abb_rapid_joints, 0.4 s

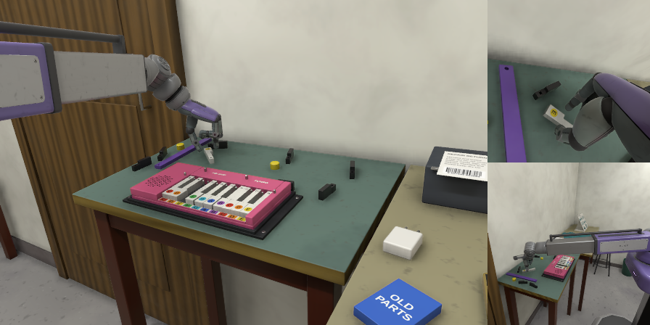R joints -11 82 248 -35 -66 70, 841 63 890, 0 0 -100, 65 -76 0, 12, tips 15 26 122, 15 69 123, 6 36 87, -9 31 78, -18 32 70. Torso joints 694. Base. Camera 31 -453 1214, 83 42 -37, 43 -90 -7
MoveAbsJ [-10.9,81.9,247.5,-34.7,-66.1,70.2], vmax, fine, tool0;
g_MoveTo 11.9;
Set_thumb [15.1,26.0,122.4];
Set_index [14.8,69.2,123.0];
Set_middle [6.4,36.4,86.6];
Set_ring [-9.1,31.0,78.4];
Set_little [-18.2,32.1,70.2];
Set_torso [694.1];
Set_base [0.0,0.0,0.0];

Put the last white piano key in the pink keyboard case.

MoveAbsJ [-10.9,80.9,249.2,-35.0,-65.2,70.9], vmax, fine, tool0;
g_MoveTo 12.0;
Set_thumb [15.2,26.0,122.4];
Set_index [15.5,68.9,123.1];
Set_middle [6.4,36.5,86.7];
Set_ring [-9.2,30.9,77.7];
Set_little [-18.1,32.8,70.9];
